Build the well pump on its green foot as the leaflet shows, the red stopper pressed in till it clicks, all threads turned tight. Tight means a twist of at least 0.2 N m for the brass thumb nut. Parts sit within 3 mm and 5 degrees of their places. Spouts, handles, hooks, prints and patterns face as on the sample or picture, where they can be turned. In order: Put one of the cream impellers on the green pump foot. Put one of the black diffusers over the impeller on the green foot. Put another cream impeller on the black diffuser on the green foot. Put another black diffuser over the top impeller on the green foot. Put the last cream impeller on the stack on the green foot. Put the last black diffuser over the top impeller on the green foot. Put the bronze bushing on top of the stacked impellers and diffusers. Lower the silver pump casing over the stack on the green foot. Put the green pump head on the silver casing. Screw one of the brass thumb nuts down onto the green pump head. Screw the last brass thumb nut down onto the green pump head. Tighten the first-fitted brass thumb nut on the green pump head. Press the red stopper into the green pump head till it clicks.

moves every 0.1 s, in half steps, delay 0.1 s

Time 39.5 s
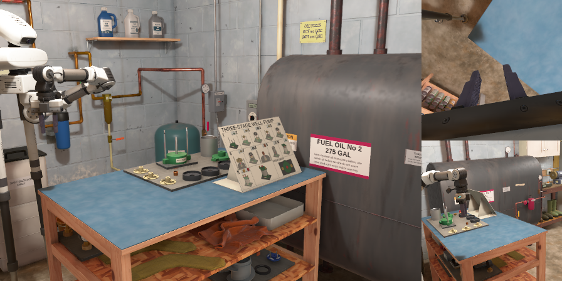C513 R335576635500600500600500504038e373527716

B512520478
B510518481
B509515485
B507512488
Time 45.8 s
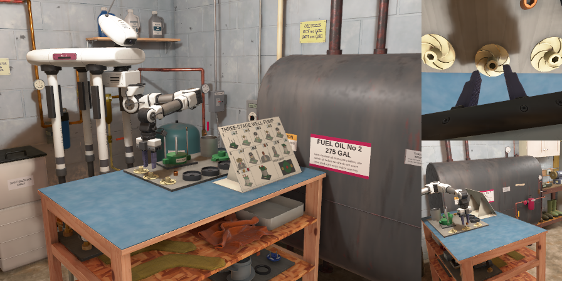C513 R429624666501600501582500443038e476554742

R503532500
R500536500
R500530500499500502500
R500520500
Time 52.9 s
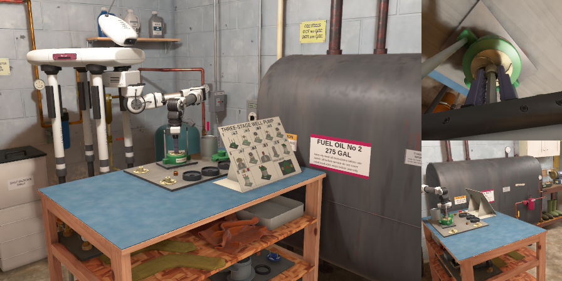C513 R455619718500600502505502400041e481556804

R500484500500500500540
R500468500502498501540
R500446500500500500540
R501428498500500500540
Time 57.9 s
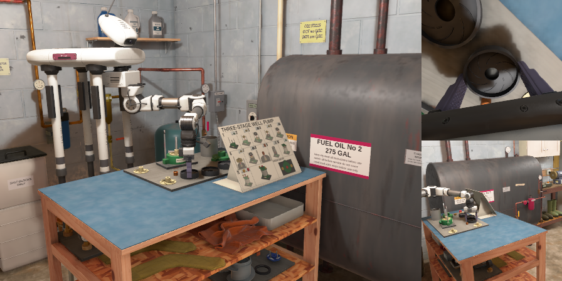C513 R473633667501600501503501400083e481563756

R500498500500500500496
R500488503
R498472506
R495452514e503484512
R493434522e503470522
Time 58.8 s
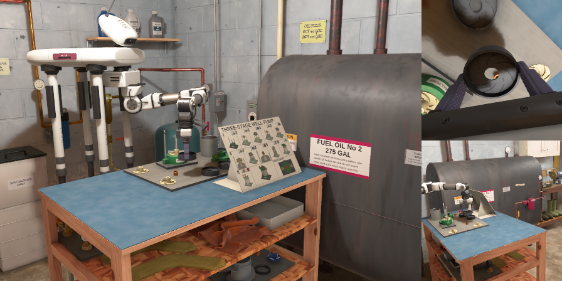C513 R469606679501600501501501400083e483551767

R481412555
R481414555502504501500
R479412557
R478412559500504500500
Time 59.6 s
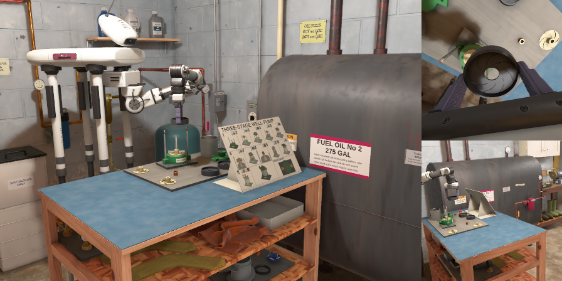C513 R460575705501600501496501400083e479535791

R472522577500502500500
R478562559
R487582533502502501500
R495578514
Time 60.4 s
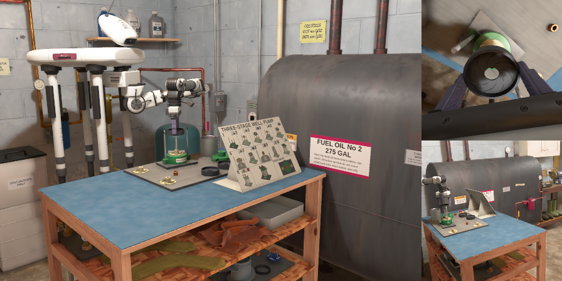C513 R455594718501600501494501400083e479546804

hold
hold
R502512501
R502526501
R500538503499500502500
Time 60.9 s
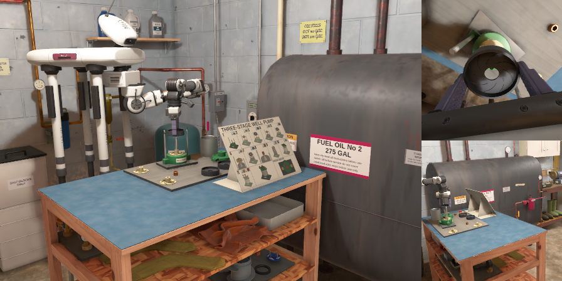C513 R455596718501600501494501400083e479547804

R500544500
R498548499
R500548500
R500546500
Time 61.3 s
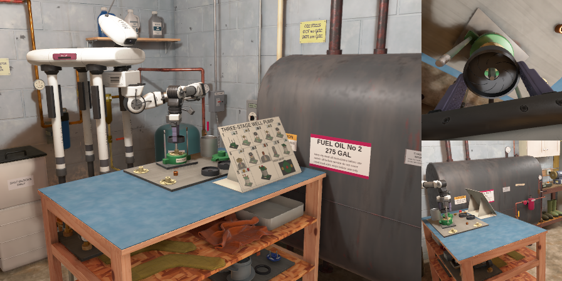C513 R455606718500600501494501400083e480552805

R500540500
R500530500
R500520500
R500516500
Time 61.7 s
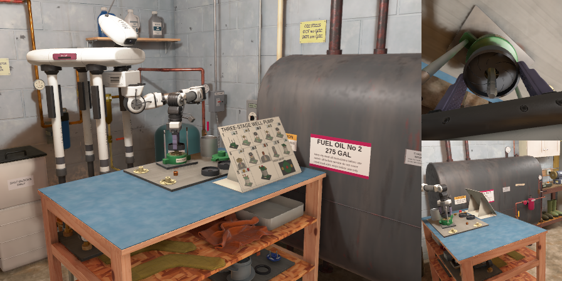C513 R455614718500600501494501400083e480556805

R500516500
R500514500
R500514500
R498514499
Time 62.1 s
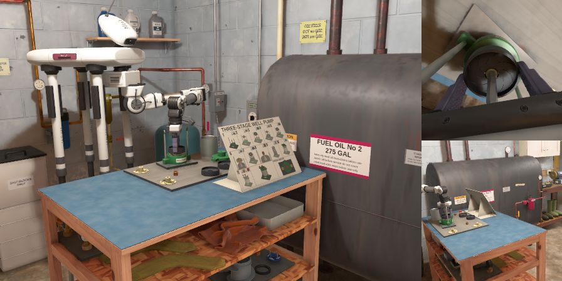C513 R455617718500600501494501400083e481557805

R498514499
R500508500
hold
hold
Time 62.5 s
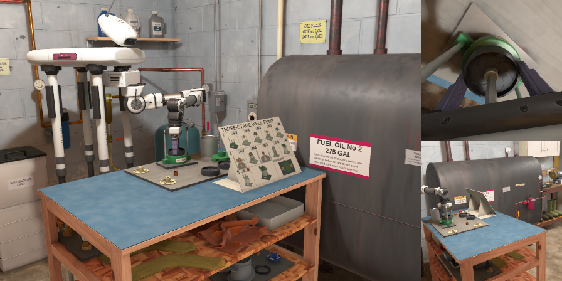C513 R455619718500600501494501400083e481558804

R500500500500500500514
hold
hold
hold
hold
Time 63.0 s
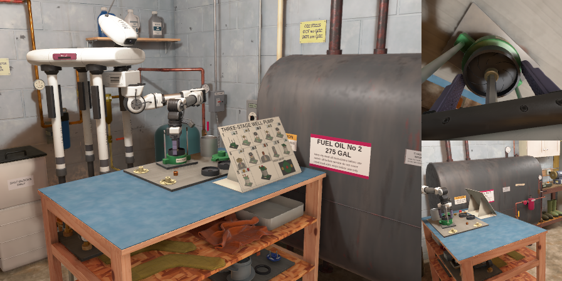C513 R455619718500600501494501400097e481558804

hold
R500494500
R500482500
R495464496
R487446490500498500500
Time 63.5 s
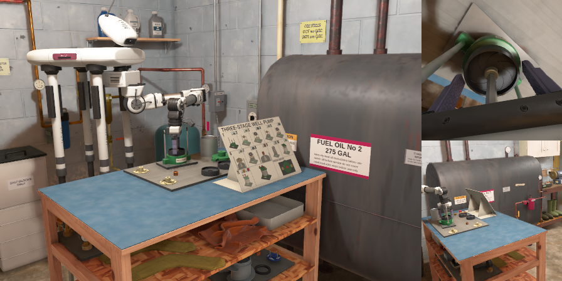C513 R455615718500600501494501400097e481556804

R471438478500494500500
R448444463500492500500
R429462448500490500500
R419484441500488500500
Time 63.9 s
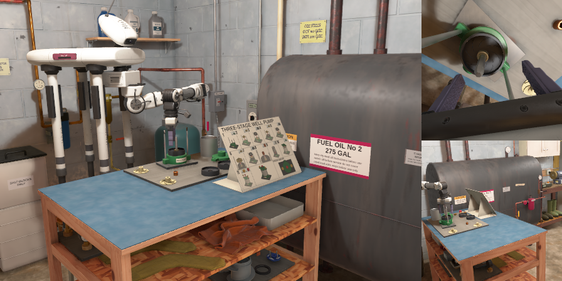C513 R447605712500600501499501400097e482548792

R416504439500486500500
R418520440500486500500
R422536444499486502500
R427552447499488502500
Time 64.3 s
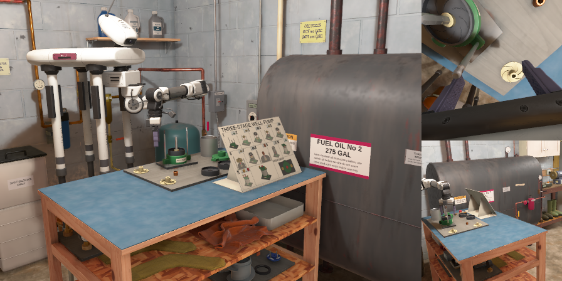C513 R427608698501600501510501401097e482545769

R438560456499490502500
R449562464500490500500
R465554476
R480540487499496502500
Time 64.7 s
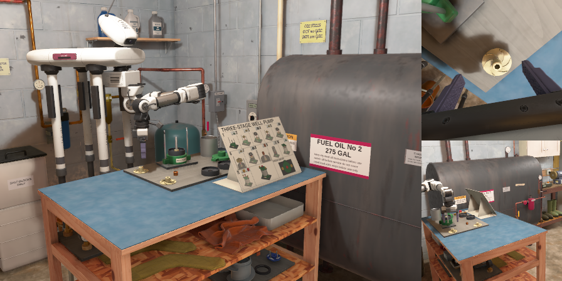C513 R416620690501600501517501401097e479550752

R492524494
hold
hold
hold
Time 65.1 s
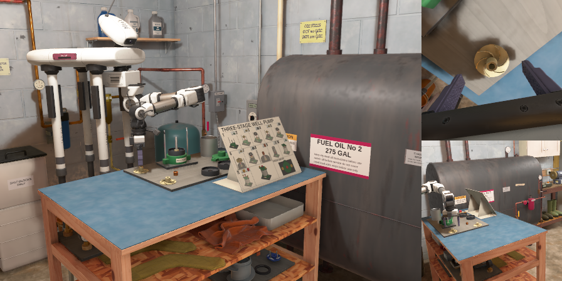C513 R415623689500600501518501402097e479552751

R502512501500500500460
R502524501500500500460
R500532500500500500460
R500532500501500498460
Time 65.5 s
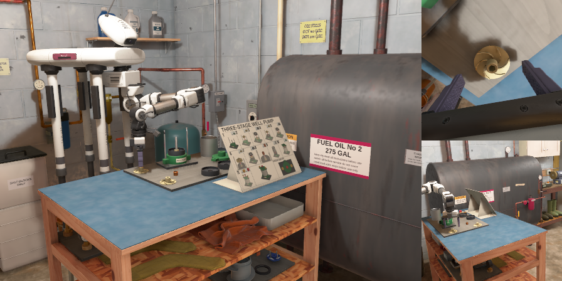C513 R415627690500600501518501402085e479554751

R500528500500500500460
R500520500
R500510500
hold
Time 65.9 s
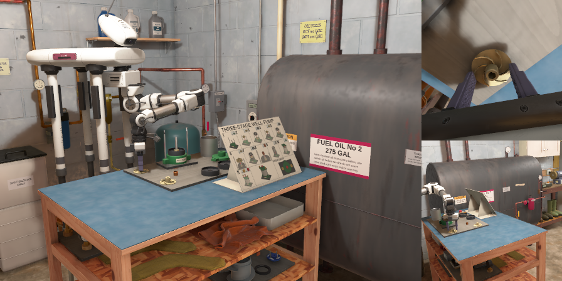C513 R415632690500600501518501402044e479556750

hold
hold
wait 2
R500500500501500498476
Re501506498
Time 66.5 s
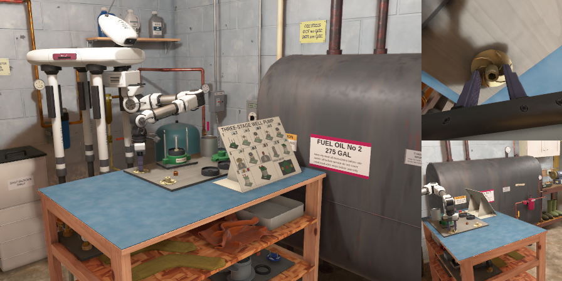C513 R415632690501600501518501402038e479556750

hold
hold
hold
hold
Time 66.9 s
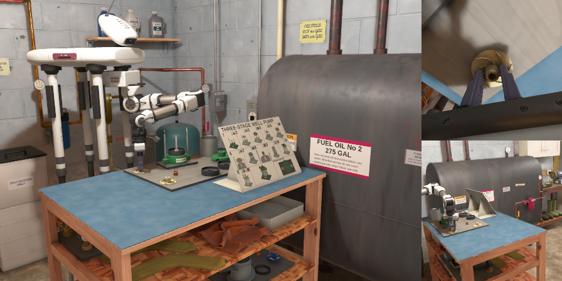C513 R415632690501600501518501402019e479557750

hold
hold
R500492500
R502480501
R505460504
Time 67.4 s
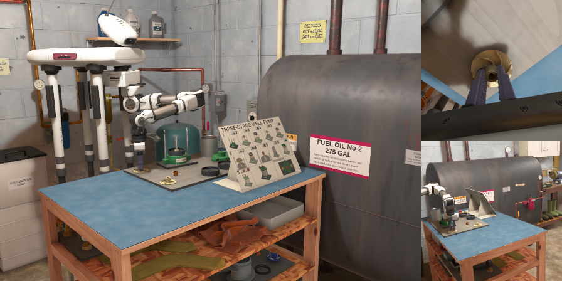C513 R415629690501600501518501402018e479556750

R510438507500502500500
R516420512
R522406517500504500500
R528398519500504500500
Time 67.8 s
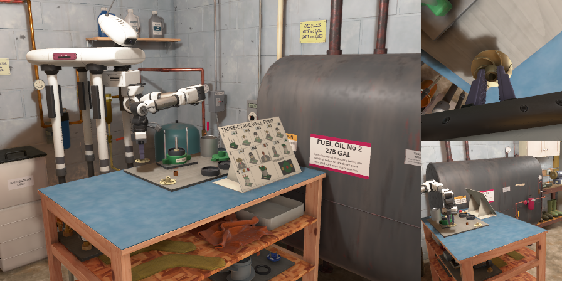C513 R418614692501600501516501401018e480547757

R531396521500504500500
R533398523500504500500
R535400527500504500500
R543408533502506501500
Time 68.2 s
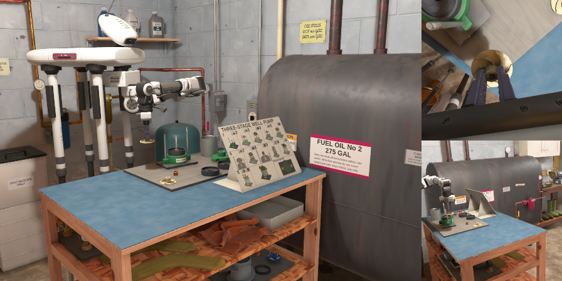C513 R425592697501600500513500401018e480538768

R555420539502506501500
R569438548501504498500
R581462556501504498500
R585492560500504500500e491506601
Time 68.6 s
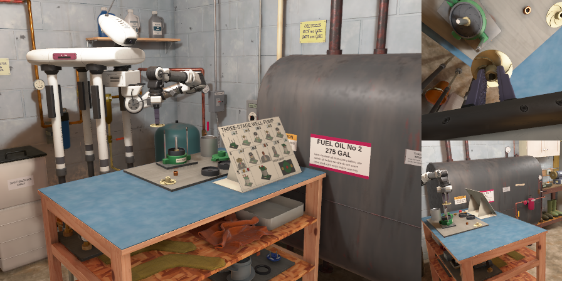C513 R439578707500600501509501400018e480537785

R584520561500504500500e487512600
R570544550501504498500
R546564532501504498500
R525566517
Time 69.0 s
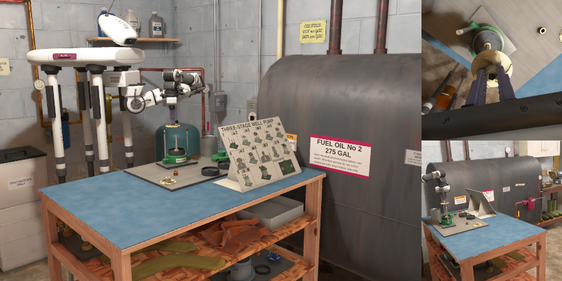C513 R454586717500600501506501400018e479543802

R510548507500502500500
R502528501
hold
hold
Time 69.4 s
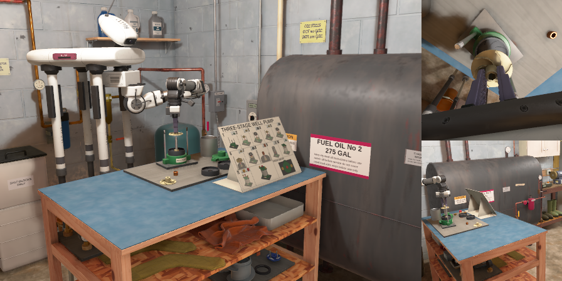C513 R455594718500600501505501400018e479547804

hold
R500506500500496500500
R502512501503494500500
R502516501
R500516500500498500500
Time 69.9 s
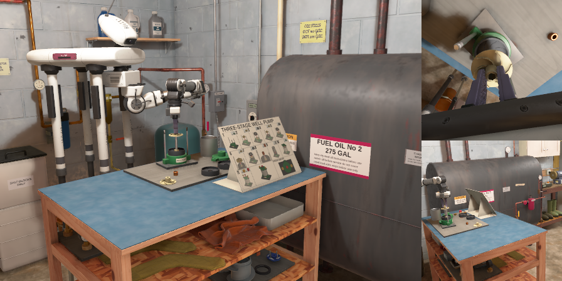C513 R455596718500600502508502400018e480548803

R500518500
R500518500
R500526500
R500536500
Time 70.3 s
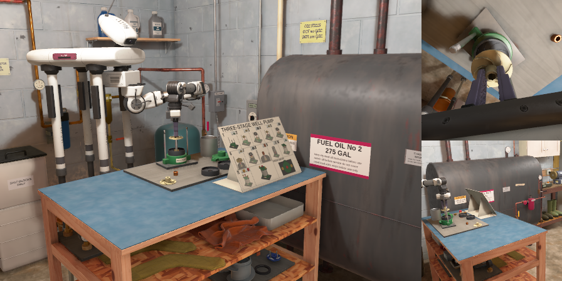C513 R455600718500600502509502400018e480550804

R500542500
R500542500
R500538500
R500530500
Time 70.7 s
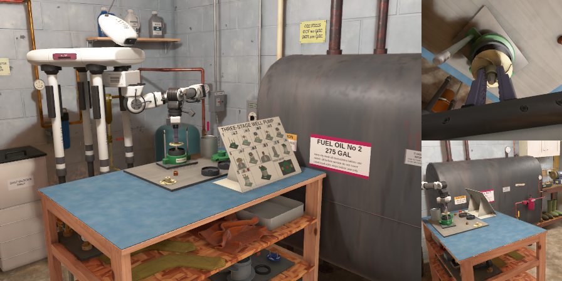C513 R455608718500600502509502400018e480554804

R500522500
R500516500
hold
hold
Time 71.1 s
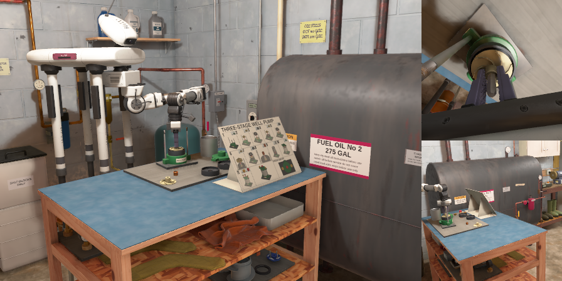C513 R455613718500600502509502400018e481556804

hold
R500500500500500500540
R500498500500500500540
R500496500500500500540
R500494500500500500540
R500486500500500500540
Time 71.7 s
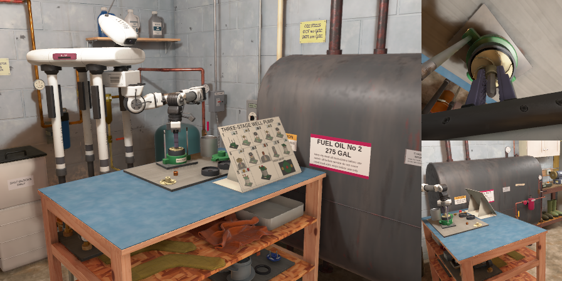C513 R455612718500600502509502400028e481555804

R500472500500500500540
R500452500500502500540
R502434501500504500540
R508416499500512500540
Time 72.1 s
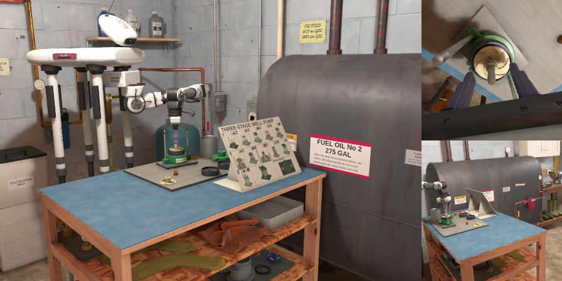C513 R455602718500600502507501400063e480551804

R518408496500520500538
R543420490502524501500e492456494
R568442484502528501500e490454493
R587476478500530500500
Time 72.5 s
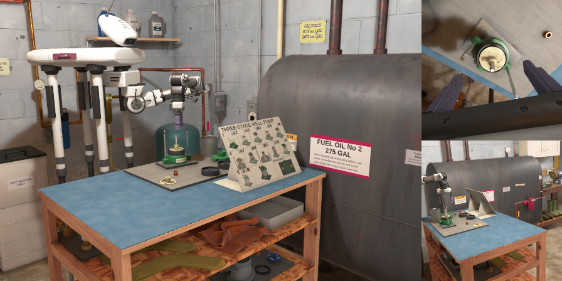C513 R464585716500600502490502401101e478542803

R594508476498532499500
R595536477498532499500
R591552476500534500500
R585562477501534498500
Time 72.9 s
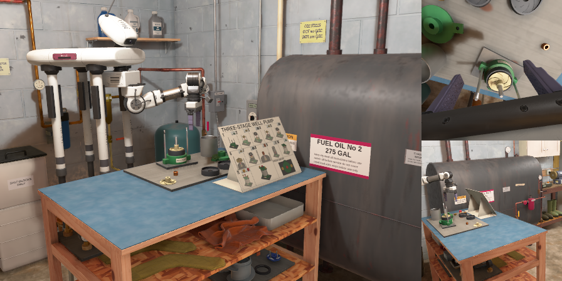C513 R483591711499600501466501406101e481548799

R581566479500534497500
R577570481498534499500
R577572481498532499500
R576574480498530499500
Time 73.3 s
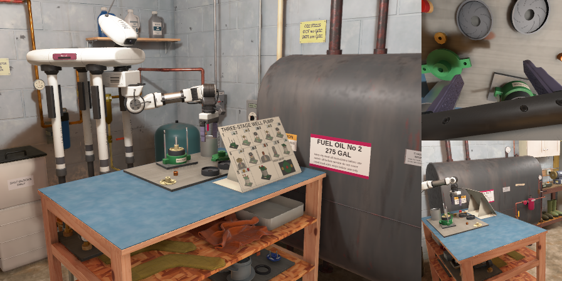C513 R500605706500600501444501417101e483556794

R573574480501528498500
R564570481501522498500
R554562485498516499500
R533548493498512499500
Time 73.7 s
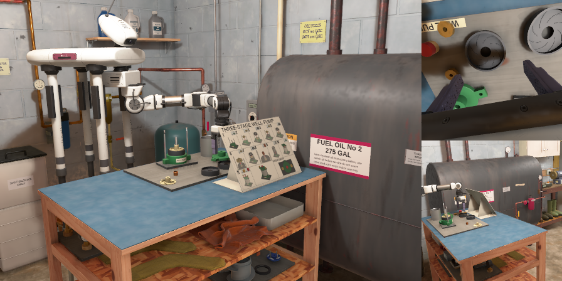C513 R515620702499600501430500428101e484563787

R516532495
R507518498
hold
hold
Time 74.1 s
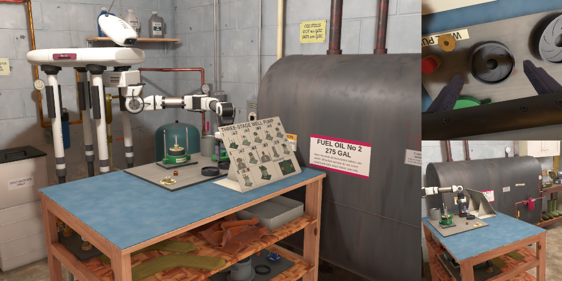C513 R516623702500600501429501429101e484565786

hold
R500512500500502500500
R500526500
R498536499
R498538499
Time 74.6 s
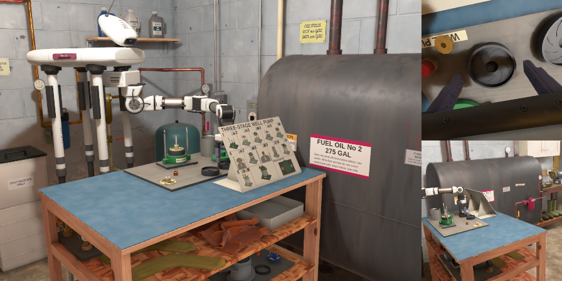C513 R516629702500600501428501430101e484567786

R500532500
R500522500
R500512500
hold
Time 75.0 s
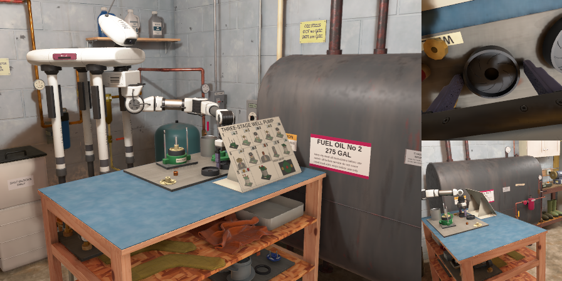C513 R516633702500600501428501430101e484570786

hold
hold
R500500500500500500479
hold
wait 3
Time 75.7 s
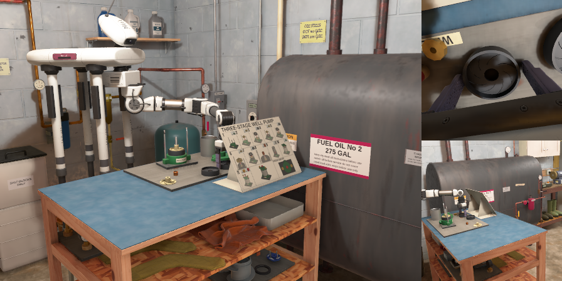C513 R516633702500600501428501430084e484570786

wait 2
R500500500500500500496
R499492502
R497480500
R490464503500498500500
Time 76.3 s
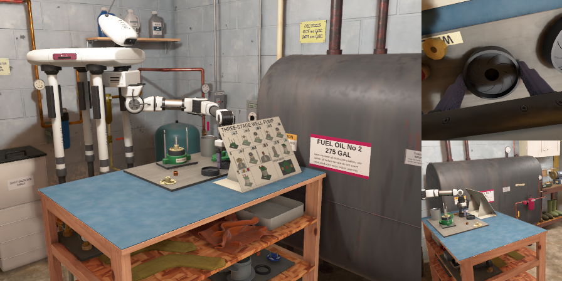C513 R516630702500600501429501430083e484569786

R481446506500496500500
R466430509500492500500
R450422513500488500500
R441418515500484500500e496466525
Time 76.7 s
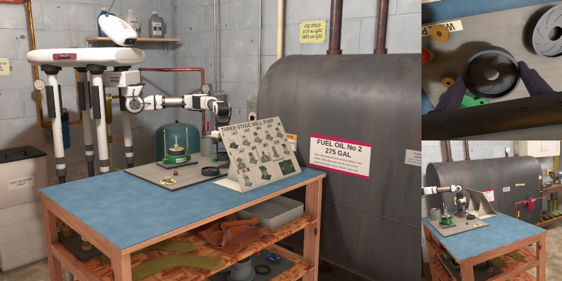C513 R509618704501600501433501426083e484562790

R435420516502484501500
R434422518502482501500
R432422516500482500500
R432422516499480502500
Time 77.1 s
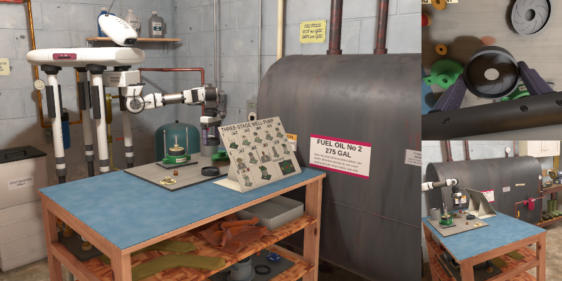C513 R493599708501600501444501417083e482554796

R432422516500480503500e486438519
R430424517502480501500e480422520
R423430519500480500500e477430523
R416442522499480502500
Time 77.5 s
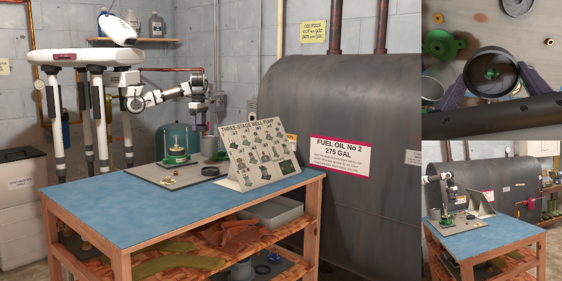C513 R480585711501600501456501410083e479540800

R410458522500480503500
R409486524502482501500
R412520524502484501500
R431548518499486502500e503520512
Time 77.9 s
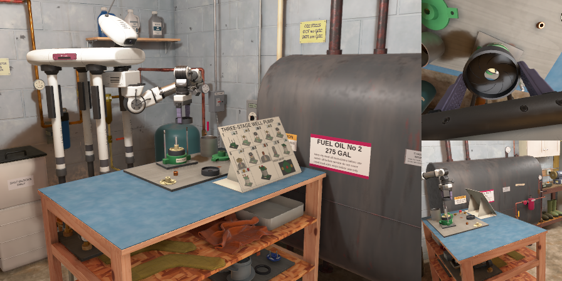C513 R461581717501600502468502405083e476534804

R457566510499488502500e511538506
R479562504499492502500
R492546501
R497526500
